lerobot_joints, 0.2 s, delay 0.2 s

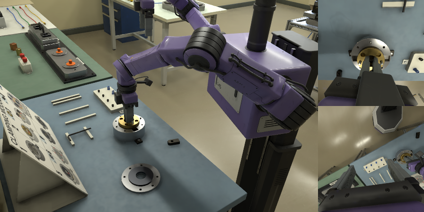R joints 170 75 50 114 15 -163 113, 345 -357 322, 0 0 -100, 0 100 0, 94. L joints 127 -15 47 76 -14 -71 87, 468 -100 65, -1 0 -100, 14 -99 -1, 12. Torso joints 705. Base. Camera 593 786 680, -22 -82 -53, -97 25 2
{"right_j1.pos": 169.8, "right_j2.pos": 75.4, "right_j3.pos": 50.1, "right_j4.pos": 113.5, "right_j5.pos": 15.4, "right_j6.pos": -162.7, "right_j7.pos": 112.6, "right_grip.pos": 100, "left_j1.pos": 127.1, "left_j2.pos": -14.8, "left_j3.pos": 46.9, "left_j4.pos": 76.3, "left_j5.pos": -13.6, "left_j6.pos": -70.9, "left_j7.pos": 86.9, "left_grip.pos": 13, "t1.pos": 705.1, "forward.pos": 0.0, "left.pos": 0.0, "turn_left.pos": 0.0}

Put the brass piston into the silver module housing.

{"right_j1.pos": 170.0, "right_j2.pos": 75.5, "right_j3.pos": 50.0, "right_j4.pos": 113.7, "right_j5.pos": 15.5, "right_j6.pos": -162.7, "right_j7.pos": 112.7, "right_grip.pos": 100, "left_j1.pos": 126.2, "left_j2.pos": -15.1, "left_j3.pos": 46.2, "left_j4.pos": 76.2, "left_j5.pos": -14.0, "left_j6.pos": -69.9, "left_j7.pos": 86.4, "left_grip.pos": 32, "t1.pos": 705.3, "forward.pos": 0.0, "left.pos": 0.0, "turn_left.pos": 0.0}
